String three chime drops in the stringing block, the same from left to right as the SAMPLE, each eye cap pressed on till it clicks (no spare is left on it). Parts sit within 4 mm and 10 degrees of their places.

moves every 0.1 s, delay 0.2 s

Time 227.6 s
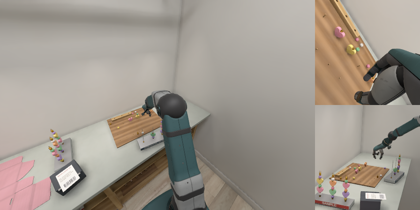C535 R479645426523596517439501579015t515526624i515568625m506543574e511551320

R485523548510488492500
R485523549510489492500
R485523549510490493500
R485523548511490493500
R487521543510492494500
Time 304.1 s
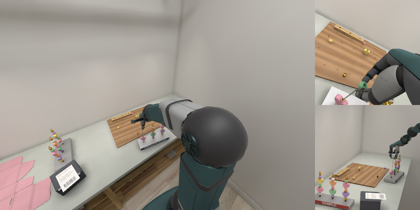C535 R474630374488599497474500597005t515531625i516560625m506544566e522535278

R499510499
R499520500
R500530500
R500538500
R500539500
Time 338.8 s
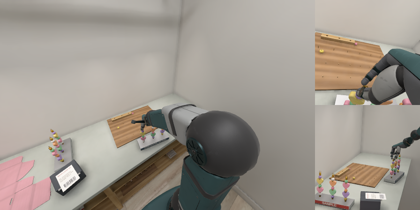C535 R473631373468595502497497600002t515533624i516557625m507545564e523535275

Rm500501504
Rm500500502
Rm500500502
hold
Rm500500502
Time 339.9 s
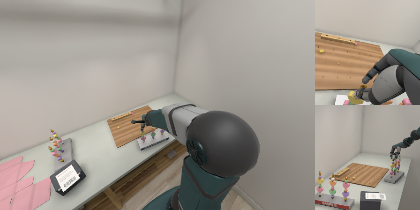C535 R473631373468595502497497600005t515533624i516561625m507544574e523535275

Rt500505500i500495500
Rt500505500i500495500
Rt500501499i500498499
Rt501504498i501495497m500499499
Rt501506498i502493497m500500497
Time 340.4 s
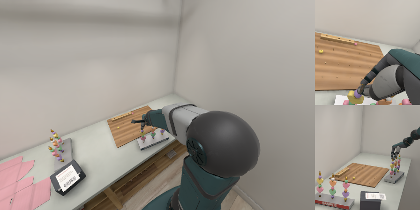C535 R473630373468595502498497600000t515539625i516555626m507544574e523535275

R500501500t501506498i501496498
R500504500t500505499m500500497
R500507499m500500497
R500510499
R500512499i500495499m500500498
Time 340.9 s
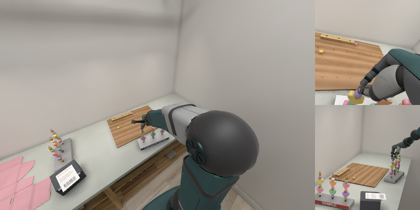C535 R473631373468595502498497600000t515540624i517553625m507544570e523535275

R500514499t500505498i500494498m500500498
R500517498t500506498i501493498m500500498
Rm500500498
hold
hold
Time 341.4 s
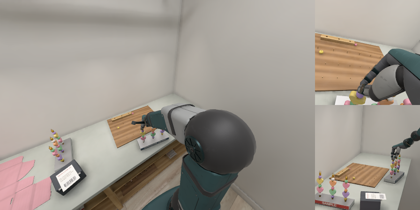C535 R472632373468595503498496600000t516540624i517552625m507544567e523535277

R501509500
R501502500
R500496501
R500492501
R500492500t501508498i501492497m500501499
Rt501507498i501493497m500501498
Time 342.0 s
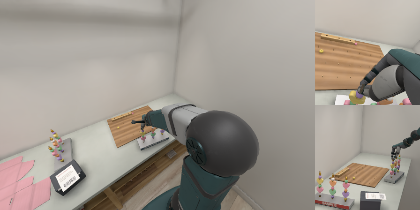C535 R473631373468595502498497600000t515539624i517552626m507544566e523535275

Rt501505499i500496499m500500499
Rt501504499m500499501
Rm500499502
Ri501495498m500500503
hold
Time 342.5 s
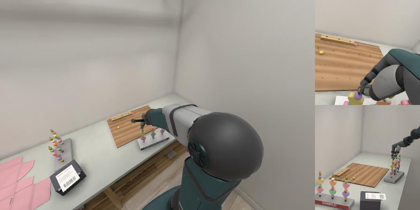C535 R473629373468595502498497600000t515539624i516553626m507544565e524535274

R500503501
R500506500t501503499i501497499
Rt500501500i500499500
Rt500499500i500501500m500500499
Rt500497500i499503500
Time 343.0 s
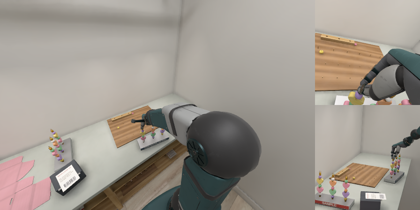C535 R473630373468595502498497600000t515539624i517553626m507544568e523535275

R500501500t500495500i499505500
Rt500492500i499508500m500499503
Rt500495500i499506500m500501503
Rt500499500m499501504
Ri500501500m499500502
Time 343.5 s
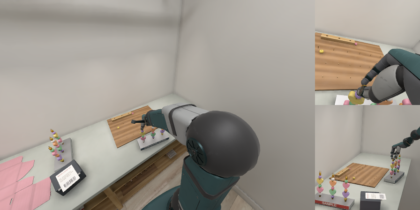C535 R473630373468595502497497600000t515535625i516557626m507544567e523535275

Rm500500502
Rm500500502
Rm500500502
hold
Rm500499501
Rt500504500i500496500m500499501
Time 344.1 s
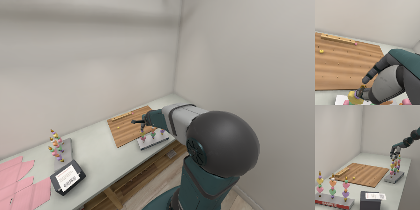C535 R473630373468595502497497600004t515533625i516561626m506544573e523535275

Rt500506500i500494500
hold
Rt500505500i501494500
Rt500503500
Rt500504498i501495498m500500499
R499501500m500500497
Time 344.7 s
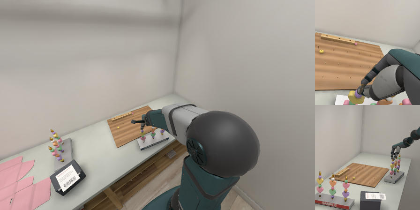C535 R473630373468595502497497600000t515538625i516556627m506543574e523535275

R499505500t501508498i501495498
R500509499t501507499m500500497
R501512498i501495499m500500497
R500516498i501493498m500500497
R500516499t500506498i501492498m500500497
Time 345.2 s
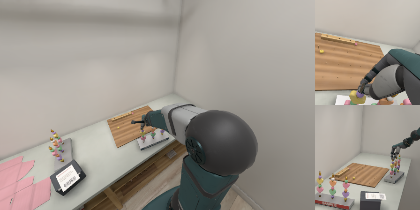C535 R473631373468595502497497600000t516541624i517554626m506543571e523535276

Rt499507498
Rt499506498i500494498m500501498
Ri501492497m500501497
hold
Rt500507498m500500497
